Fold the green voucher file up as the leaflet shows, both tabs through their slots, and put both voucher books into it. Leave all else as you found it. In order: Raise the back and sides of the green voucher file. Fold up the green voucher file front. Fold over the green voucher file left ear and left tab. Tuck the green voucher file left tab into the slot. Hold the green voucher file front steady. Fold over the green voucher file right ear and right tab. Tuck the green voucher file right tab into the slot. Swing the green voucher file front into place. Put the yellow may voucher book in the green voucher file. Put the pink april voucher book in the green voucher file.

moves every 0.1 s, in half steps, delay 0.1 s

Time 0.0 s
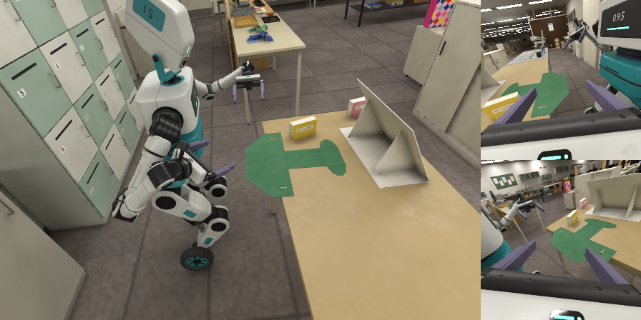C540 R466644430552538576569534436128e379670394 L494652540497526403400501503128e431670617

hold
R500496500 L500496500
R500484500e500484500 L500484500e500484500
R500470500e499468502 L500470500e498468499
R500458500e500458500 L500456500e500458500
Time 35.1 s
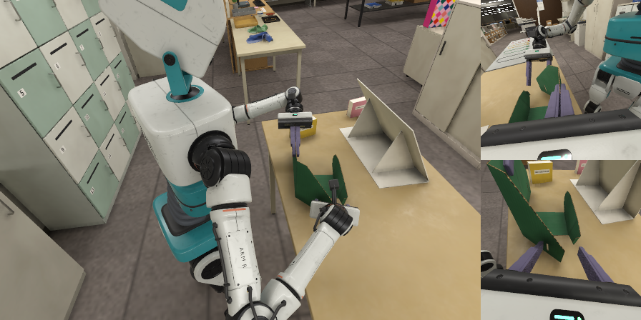C540 R563682392527567569593500463090e491643294 L535653429490542410401501511001e469643492

R523510539500514500500
R515506541
R508502542500500500500
R500502540500496500500
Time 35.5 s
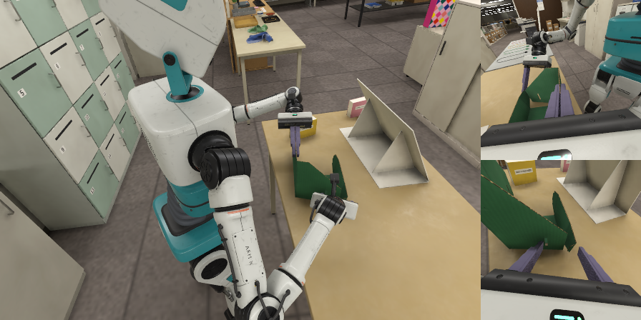C540 R567684401533567566589500455090e496650301 L535653429490542410401501511001e469643492

R486500529500494500500
R472500515
R464500509500496500500
R463500506500494500500
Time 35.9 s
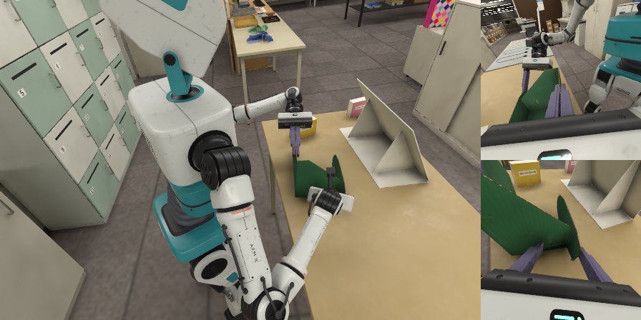C540 R563684406531567567591500458090e496651303 L535653429490542410401501511001e469643492

R465500507500488500500
R465502507500478500500
R469502509502470501500
R473502509502466501500
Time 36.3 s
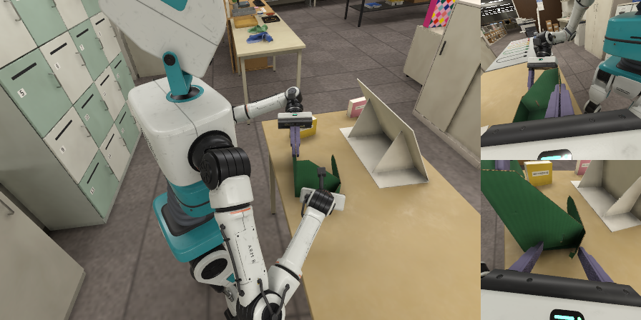C540 R556684407523567570595500469090e497647299 L534653429490542410401501512001e469643492

R478500512500468500500
R486498511500474500500
R494500508500484500500
L500504500
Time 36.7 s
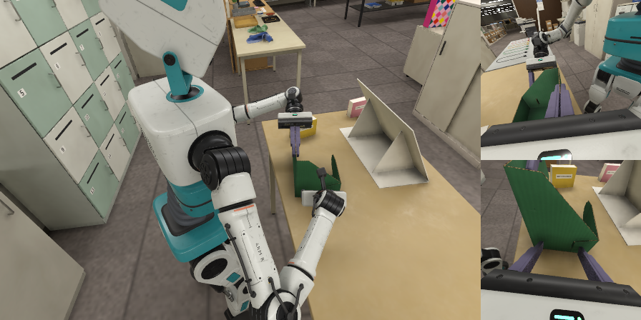C540 R552684409508567574599500490090e504644298 L535653429490542410401501511001e469643492

R500500496500498500500
R502496483
R511486470
R520476465500500500460
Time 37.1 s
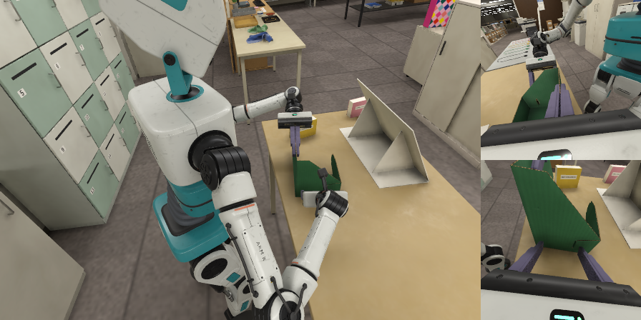C540 R552683407506567574600500492090e503641296 L535653429490542410401501511001e468643492

R537472472500500500460
R548470481500500500460
R552470486
R548476489500500500460
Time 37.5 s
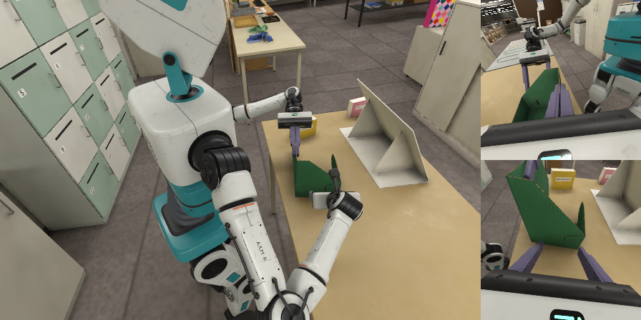C540 R560677401506567574600500492072e508637294 L535653429490542410401501511001e469643492

R531486491500500500466
R513494497
hold
hold
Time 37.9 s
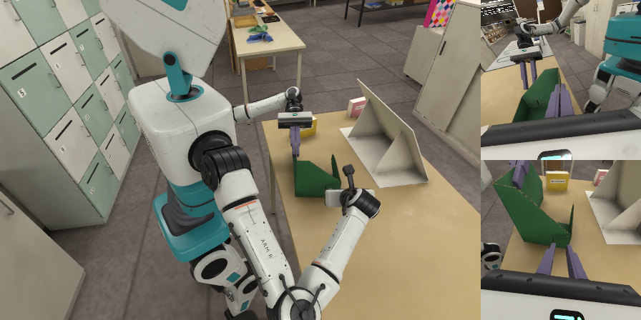C540 R566674400506567574600500492028e511636295 L535653429490542410401501511001e469643492

hold
R521474511491502500500 L500504500500500500529
R541450525482504500500
R545446539479506501500
